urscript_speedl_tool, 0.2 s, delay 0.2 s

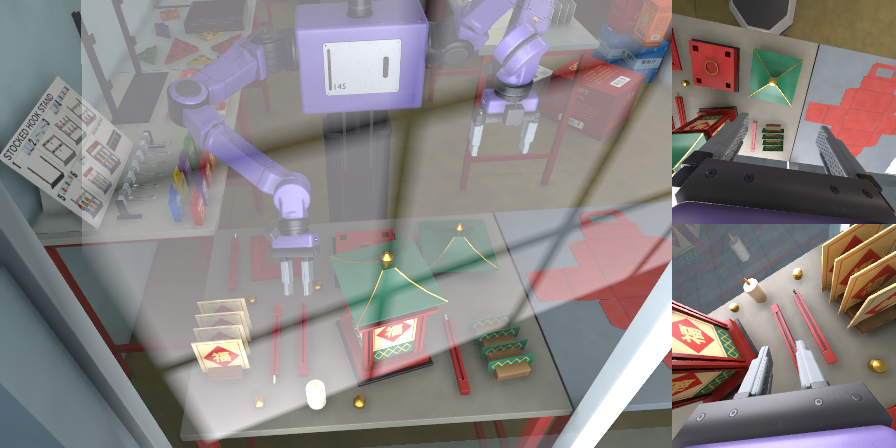R -115 858 690, 3 76 -65, -96 19 19, 34. L 314 615 857, 0 100 0, 100 0 4, 94. Base. Camera 971, -3 69 72, 100 4 0

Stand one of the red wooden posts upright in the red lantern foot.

speedl(in_tool([-0.032, 0.002, 0.055, 0.01, 0.03, -0.12]), a=5) # right
rq_move(162) # right
speedl(in_tool([0.000, 0.000, 0.000, 0.00, 0.00, 0.00]), a=5) # left
rq_move(0) # left
set_base([0.000, 0.000, 0.00])
